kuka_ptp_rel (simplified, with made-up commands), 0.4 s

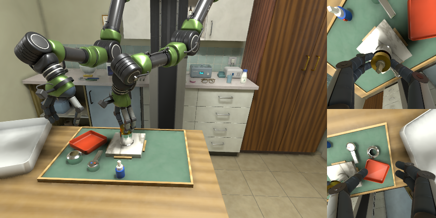R joints 20 21 84 38 -108 85, 578 -345 1040, 4 -7 -100, -11 -99 6, 62, tips 0 -40 145, 12 39 146, -12 39 146. L joints -36 34 53 33 -94 80, 517 -157 982, 8 8 -99, -73 -67 -11, 34, tips 0 25 144, 12 -24 146, -12 -26 146. Torso joints 816. Base. Camera 1117 4 1343, -90 -2 -43, -3 100 2

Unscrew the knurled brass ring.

R: PTP_REL {A1 0.07, A2 -0.07, A3 0.13, A4 0.04, A5 -0.07, A6 -0.03}
R: GRIP(62.3)
L: PTP_REL {A1 -1.43, A2 -6.58, A3 10.71, A4 -9.43, A5 20.47, A6 43.03}
L: GRIP(18.5)
